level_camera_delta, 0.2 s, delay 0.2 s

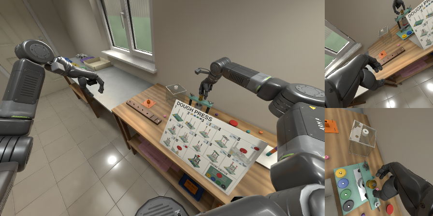R 269 424 582, 0 97 -26, 1 26 97, 41, tips 12 18 125, 24 74 125, 6 74 126, -10 40 66, -21 39 59. L -323 300 441, 0 100 0, -64 0 -77, 27, tips 15 -26 125, 24 -68 125, 6 -68 125, -10 -40 66, -21 -39 59. Base. Head -15 42. Camera 639, 0 68 74, 100 0 0

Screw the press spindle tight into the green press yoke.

R483500493502488501499t503501500i500500500m500499500r500500500l500500500 L499501502500500500499t500500500i500500500r500500500l500500499 B500500500
